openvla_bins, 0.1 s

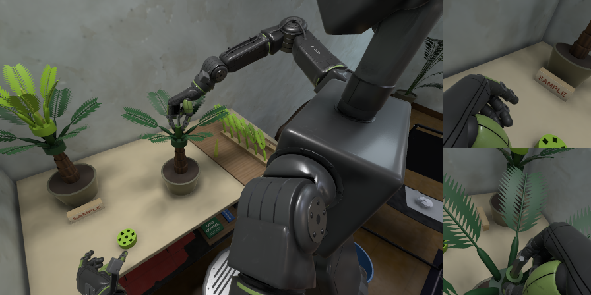R -147 -72 729, -11 95 31, -99 -12 2, 8, tips 16 31 124, 15 63 125, 6 44 67, -10 41 60, -22 40 54. L -325 307 607, -10 -11 99, 99 4 10, 61, tips 15 -2 125, 19 -94 126, 4 -62 113, -12 -64 114, -26 -74 109. Base. Camera 745, 9 -75 -66

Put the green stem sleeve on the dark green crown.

128 128 128 128 128 128 0 128 128 128 128 128 128 128 128 128 128 128 128 128 128 128 128 128 128 128 128 128 189 128 129 128 128 128 128 128 128 125 128 129 120 128 130 115 128 128 128
